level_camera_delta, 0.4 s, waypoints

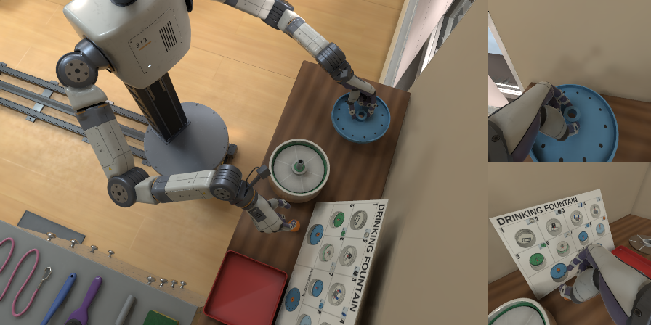R 90 1005 206, 63 75 21, 32 0 -95, 19, tips 16 23 124, 15 70 126, 6 43 74, -10 40 66, -22 39 60. L 349 1091 557, 7 78 -63, -99 1 -10, 18, tips 15 -23 124, 16 -69 125, 7 -44 63, -10 -41 57, -22 -41 52. Base. Camera 1177, -3 94 34, 100 4 0

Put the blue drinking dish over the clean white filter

R500500500500500500499t500499500i500500500m500500500r500500498l501500499 L496498498500500500485t502483496i502515496m500500500r499500500l500499499 B500500500
